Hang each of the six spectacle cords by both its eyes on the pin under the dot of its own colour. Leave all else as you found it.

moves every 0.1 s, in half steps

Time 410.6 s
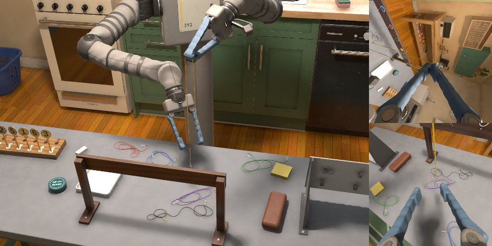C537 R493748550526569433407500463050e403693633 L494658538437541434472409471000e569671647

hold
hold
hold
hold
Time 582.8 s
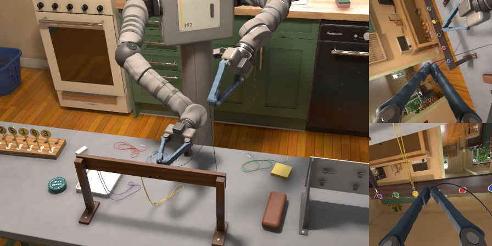C537 R469736515460503409592500460001e438698624 L510691528446550433551583521000e576664649

R499500491 L500512496527472535500
L499506497515484521500
hold
L500500500503496503500
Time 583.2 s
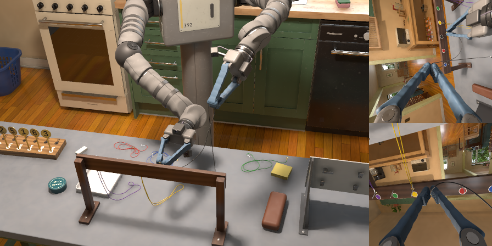C537 R469736514460504408592500460001e438698624 L510692527446550432538586533000e577666649

hold
hold
hold
hold
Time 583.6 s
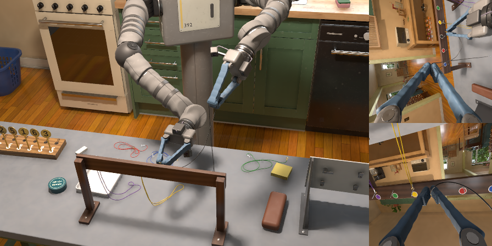C537 R469736514460504408592500460001e438698624 L510692527446550432538586534000e577665649

hold
R503500499
R505498498
R510498496
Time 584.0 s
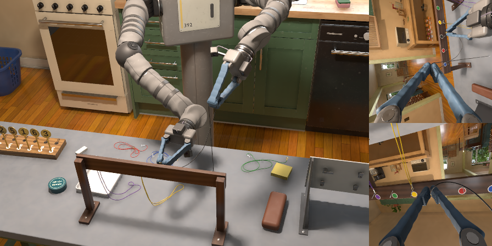C537 R469736514460504408592500460001e439698624 L510692527446550432538586534000e577665649

R513496495
R513498495
R511498494
R507502492
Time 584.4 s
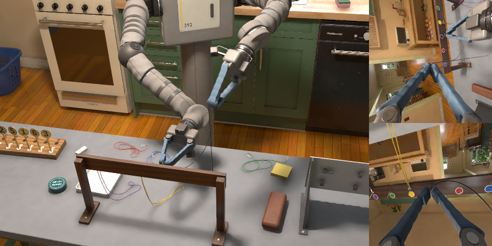C537 R471736513460504408592500460001e441698624 L510692527446550432538586534000e577665649

R504504491
R499506491
R497506490
R496508490
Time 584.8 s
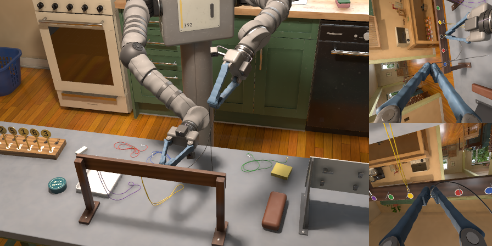C537 R471736512460504408592500460001e443699624 L510692527446550432538586534000e577665649

R498510488
R496510488
R497510486
R496508488
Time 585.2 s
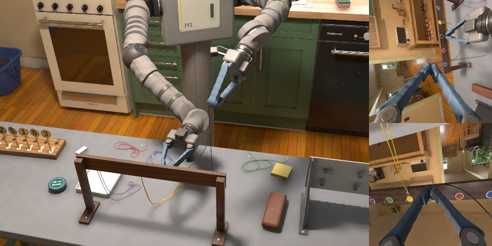C537 R471738510460504408592500460001e445701624 L510692527446550432538586534000e577665649

R497506490
R499504493
hold
hold
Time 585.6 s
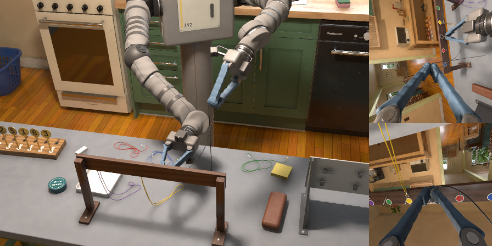C537 R470739508460504408592500460001e446701625 L510692527446550432538586534000e577665649

hold
hold
hold
R500500500500500500510
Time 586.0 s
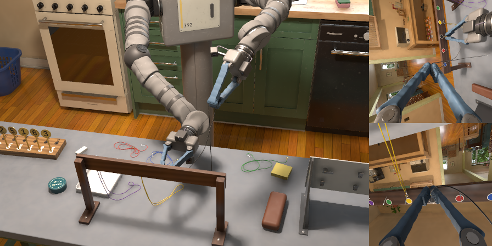C537 R470739508460504408592500460001e446701625 L510692527446550432538586534000e577665649

R500500500500500500507
hold
hold
hold
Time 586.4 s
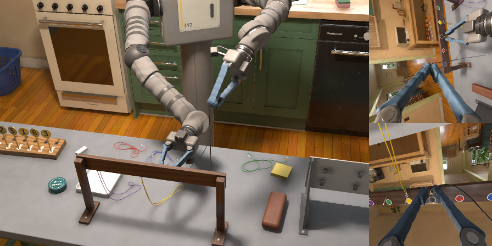C537 R470739508460504408592500460013e446701625 L510692527446550432538586534000e577665649

hold
R499502502
R501504507
R503506514
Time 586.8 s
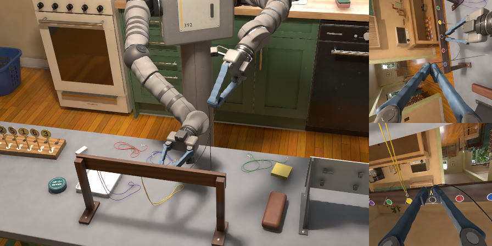C537 R470739508460504408592500460013e446701625 L510692527446550432538586534000e577665649

R506508522
R508506533
R504496547e467486497
R504482560499500497500
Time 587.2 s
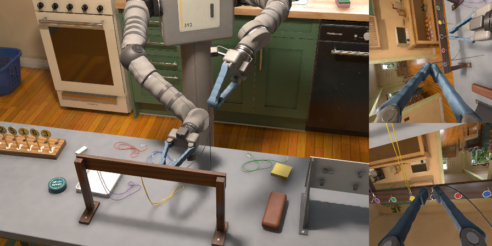C537 R472740515461504408592500460013e442701624 L510692527446550432538586534000e577665649

R502466570499500493500
R505460573497498481500
R511464574493494460500
R521474569490490435500e425492510
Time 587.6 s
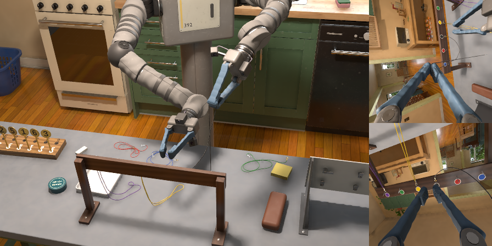C537 R473734526463507407592487463013e431697625 L510692527446550432538586534000e577665649

R532488565489488411500e427504513
R538496561491490395500e430514517
R542502561495494386500e436524519
R543502559498498383500e441528521
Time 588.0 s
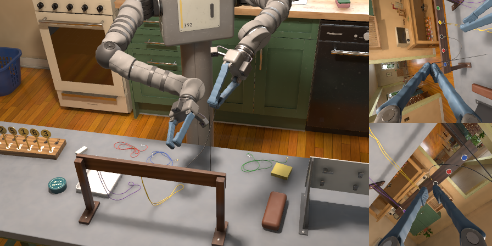C537 R479734537477521405571437469013e420699627 L510692527446550432538586534000e577665649

R543502559502500384500e448532522
R545506553507504384500e455534520
R546514541512508386500e466536519
R550522525517514386500e481538516
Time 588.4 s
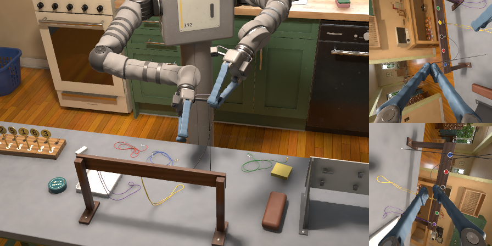C537 R485735544491533406525410466013e412704631 L510692527446550432538586534000e577665649

R553534509523518386500e495542511
R554542494528524388500e505544509
R555548486534528391500e515544506
R556548484537532394500e524542504
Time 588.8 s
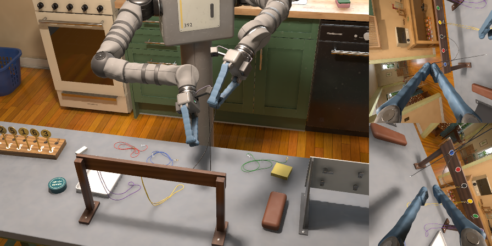C537 R495742544507550414456424452013e413711632 L510692527446550432538586534000e577665649

R557550482542536398500e532540502
R557550482544540403532e539538501
R555548482548544409500
R551544486545542421500
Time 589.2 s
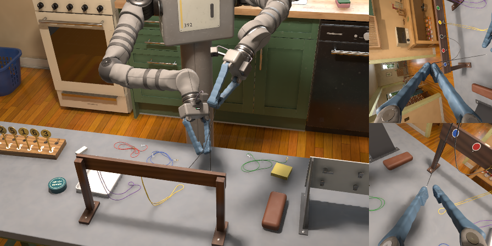C537 R503749541518562423419465453013e419717632 L510692527446550432538586534000e577665649

R541534489538536438500
R529526492528526458500
hold
hold
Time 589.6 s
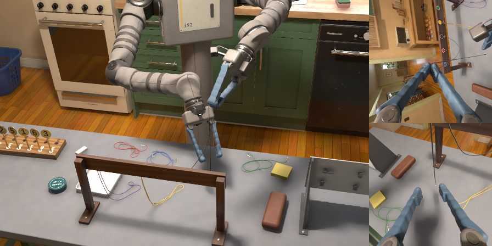C537 R508754540525569432406499465045e425720632 L510692527446550432538586534000e577665649

hold
hold
R500500500500500500500
hold
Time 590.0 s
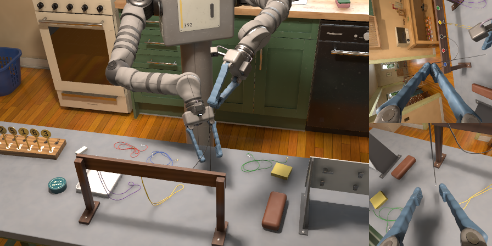C537 R509754540525569432406500465045e425721632 L510692527446550432538586534000e577665649

hold
hold
hold
hold
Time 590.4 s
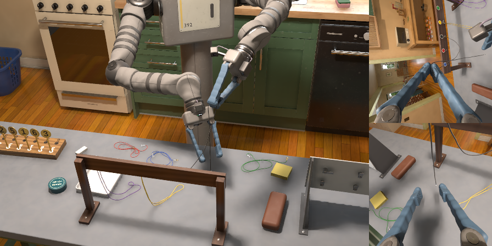C537 R509754540525569432406500465045e425721632 L510692527446550432538586534000e577665649

hold
R500504496500492500485
R498508488500484500500
R494516478500468500500
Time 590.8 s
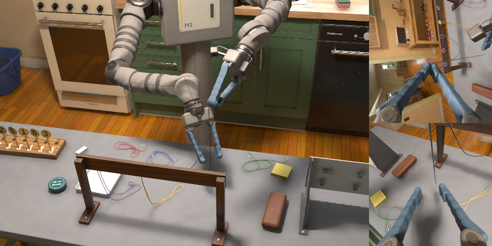C537 R509755539527569433407500462045e424721632 L510692527446550432538586534000e577665649

R491522468500454500500
R494526463500442500500
R497528460501436498500
R504528458499436497500
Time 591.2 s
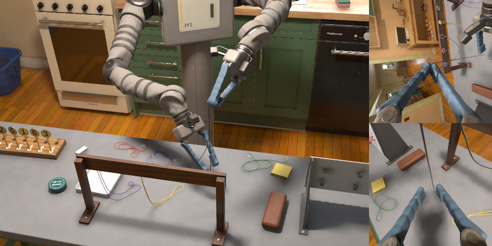C537 R508759534544570444422500438030e423719632 L510692527446550432538586534000e577665649

R508524460499438497500
R509520467496448498500
R509514478498462499500
R506510490498476499500
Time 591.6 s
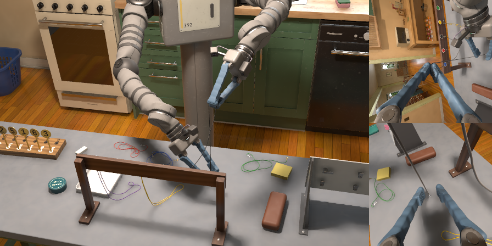C537 R509763528560570461446500416030e433717629 L510692527446550432538586534000e577665649

R504504495
hold
hold
hold
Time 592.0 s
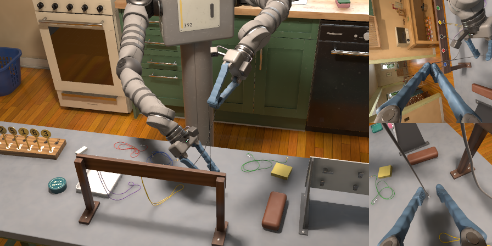C537 R509763527562569463449500414030e436716628 L510692527446550432538586534000e577665649

hold
hold
hold
hold
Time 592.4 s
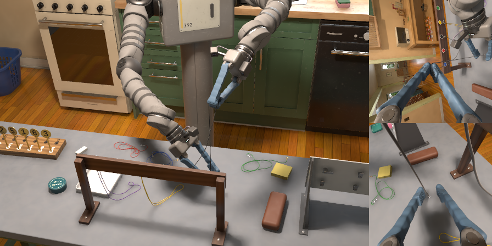C537 R509763527562569463449500414030e436716628 L510692527446550432538586534000e577665649

R501502503500500500486
R501502507
hold
R501500509
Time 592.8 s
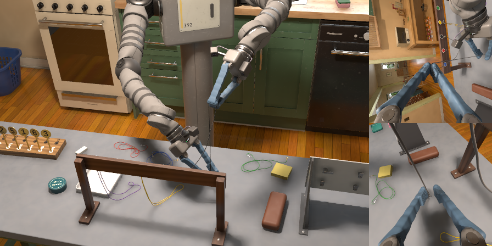C537 R510763528562569463449500414016e435717629 L510692527446550432538586534000e577665649

hold
hold
hold
R500500500500500500484
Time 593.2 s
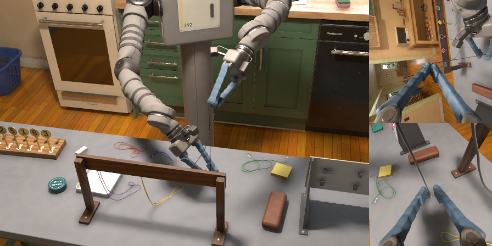C537 R510763529562569463448500414016e434717629 L510692527446550432538586534000e577665649

hold
hold
hold
hold
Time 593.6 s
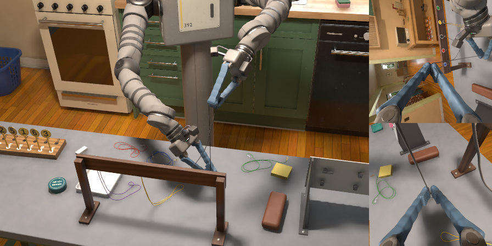C537 R509763529562569463448500414002e434717629 L510692527446550432538586534000e577665649

hold
hold
hold
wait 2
R491496505488496504500 L499506497
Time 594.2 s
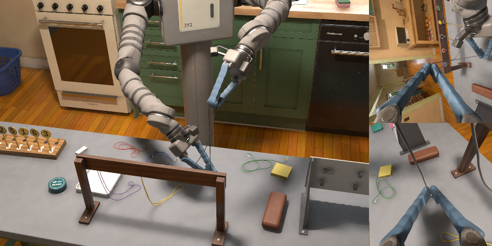C537 R509763529562569463448500414001e434717629 L510692527446550432538586534000e577665649

R479490509473492508500 L498510495499500502500
R457482519450486516500 L497520490
R441474528429482525500 L495528485497500503500
R428466538415478539500 L496540483
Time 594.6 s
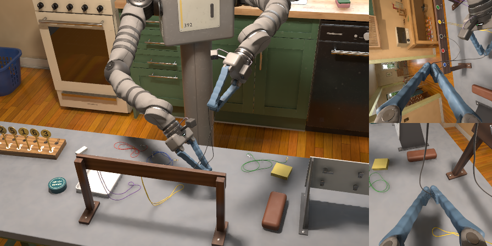C537 R504761531558565451454476414001e421722633 L510694526446549432537587533000e576668648

R425462541406478550500 L494550482495500502500
R429454536407482563500 L495566485495500502500
R433450527410488571500 L492582488494500504500
R438442514416494578500 L491598490496500505500
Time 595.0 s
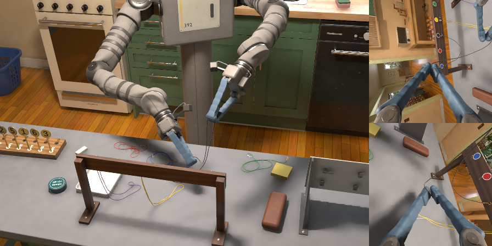C537 R492755537546550427480426436001e402726643 L508704524445547431536588531000e575675647

R438440503422500585500 L492610493496500505500
R439438496430506592500 L492614494496500505500
R442438494436510597500 L492616494494500504500
R442440489445516603500 L492614494e485576500
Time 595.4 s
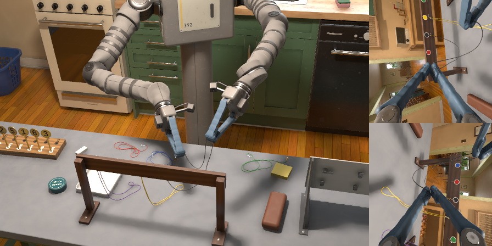C537 R482745537525534409524407472001e399728646 L507722522444544430534590529000e574688646

R445444482452520608500 L492606494495498502500
R452454463461526611500 L493586495497498503500
R461466443469530613500 L496564498497498503520
R471480423478532608500 L499538497
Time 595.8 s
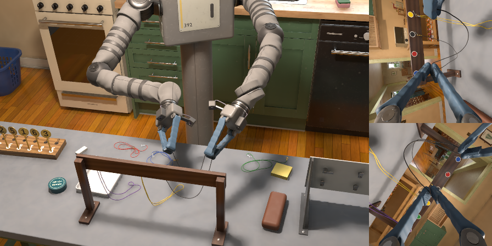C537 R474738532498517401572432486001e405727642 L506737522443541429532591527000e571698646

R477488413486532598500
R482492417492526572500e595472453
R484496429497518549500
R485496446500510526500
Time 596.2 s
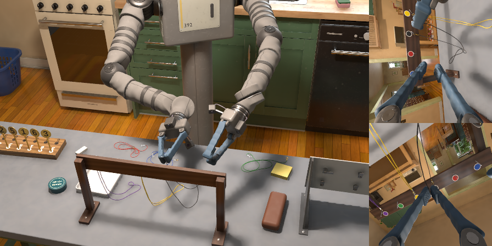C537 R471736519477504403592469477001e420724634 L506739522443541428532591526020e570700646

R489500463
R494500478
hold
hold
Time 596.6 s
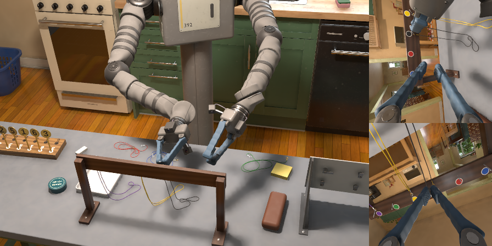C537 R469736514475503403593474475001e424722632 L506739522444541428532591526020e570700646

hold
hold
hold
R503500499
